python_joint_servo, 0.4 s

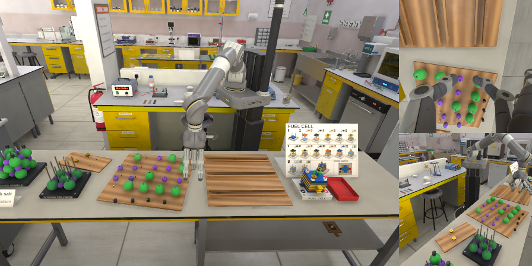R joints -52 57 -16 63 -5 73 -49, 570 487 158, 0 0 -100, 43 90 0, 32, tips 0 -29 176, 30 124 157, 0 27 178, -30 124 157. Torso joints 872. Base. Camera 902 1232 775, -37 -79 -49, -91 41 3
arm.servo_j([-0.906, 0.992, -0.275, 1.103, -0.092, 1.272, -0.848])
arm.gripper.move(0.032)
arm.move_thumb(0.000, -0.029, 0.176)
arm.move_index(0.030, 0.124, 0.157)
arm.move_middle(0.000, 0.027, 0.178)
arm.move_ring(-0.030, 0.124, 0.157)
torso.move(0.872)
base.move(0.000, 0.000, 0.000)

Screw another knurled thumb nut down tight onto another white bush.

arm.servo_j([-0.909, 0.992, -0.275, 1.106, -0.091, 1.269, -0.845])
arm.move_thumb(0.000, -0.028, 0.176)
arm.move_middle(0.000, 0.026, 0.177)
arm.move_ring(-0.030, 0.125, 0.157)
base.move(0.000, 0.000, -0.211)
